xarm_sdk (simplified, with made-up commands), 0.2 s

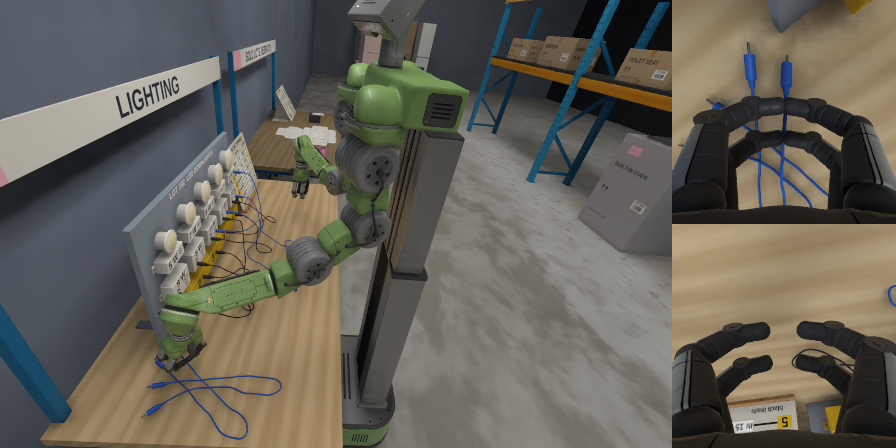R 272 -484 919, 0 0 -100, 18 98 0, 22, tips 18 -19 131, 18 19 131, -18 19 131, -18 -20 131. L 521 330 821, 22 -17 -96, -61 -79 0, 0, tips 18 5 132, 18 -6 132, -18 -7 132, -18 7 131. Base. Camera 180 865 1636, -6 -84 -54, -100 1 10
right.set_servo_cartesian([271.7, -484.2, 918.8, 179.9, 0.1, 169.7])
right.set_gripper_position(151)
right.move_thumb(18.4, -19.2, 130.8)
right.move_index(18.4, 19.2, 130.7)
right.move_middle(-18.4, 18.9, 130.9)
right.move_ring(-18.4, -19.6, 130.7)
left.set_servo_cartesian([521.5, 329.8, 820.7, -179.9, -16.0, -37.7])
left.set_gripper_position(0)
left.move_thumb(18.4, 4.7, 131.6)
left.move_index(18.4, -5.7, 131.8)
left.move_middle(-18.4, -7.1, 131.6)
left.move_ring(-18.4, 7.0, 131.5)
base.move(0.0, 0.0, 0.0)

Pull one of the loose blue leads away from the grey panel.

right.set_servo_cartesian([271.6, -484.4, 918.6, 179.9, 0.1, 169.7])
right.move_thumb(18.4, -19.5, 130.6)
right.move_index(18.4, 19.4, 130.7)
right.move_middle(-18.4, 19.5, 130.8)
right.move_ring(-18.4, -19.5, 130.9)
left.set_servo_cartesian([514.8, 335.0, 848.2, -180.1, -15.9, -37.7])
left.move_thumb(18.6, -11.4, 119.1)
left.move_index(18.4, 19.3, 111.9)
left.move_middle(-18.4, 17.6, 112.6)
left.move_ring(-18.4, -17.9, 112.6)
base.move(0.0, 0.1, 0.0)
